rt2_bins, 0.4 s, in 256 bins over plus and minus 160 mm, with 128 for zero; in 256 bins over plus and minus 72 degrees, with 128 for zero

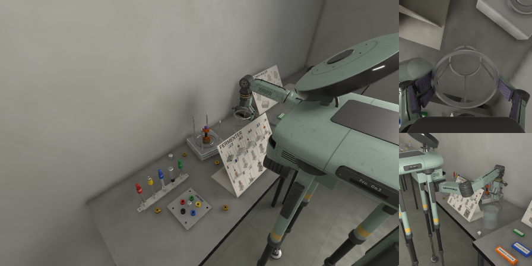R 645 -302 167, 0 0 -100, 94 33 0, 113. Base. Camera 31 601 862, 61 -51 -61, -67 -74 -4

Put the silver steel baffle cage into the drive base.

0 143 165 194 128 128 113 45 128 128 128
